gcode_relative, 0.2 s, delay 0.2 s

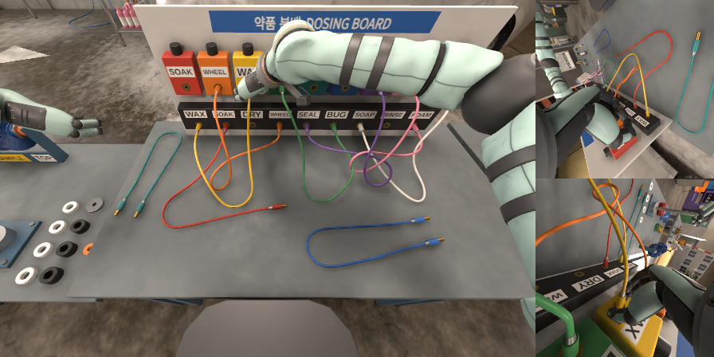R 638 42 1042, 82 1 -57, -20 94 -27, 28, tips 14 15 104, 14 57 94, 2 56 108. L 473 349 1075, 81 1 -59, 19 94 27, 0, tips 15 -31 91, 15 -47 92, 5 -37 63. Base. Head 0 45. Camera 155 3 1328, 59 0 -81, 0 -100 0

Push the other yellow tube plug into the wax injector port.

T1 G91 G1 X-13.8 Y0.1 Z18.2 A0.0 B0.0 C0.0 S28.3
T1 M100 (thumb) -1.9 -14.4 -4.9
T1 M100 (index) 0.0 -1.4 -1.6
T1 M100 (middle) 2.4 -17.0 -44.4
T2 G91 G1 X0.3 Y0.0 Z-0.2
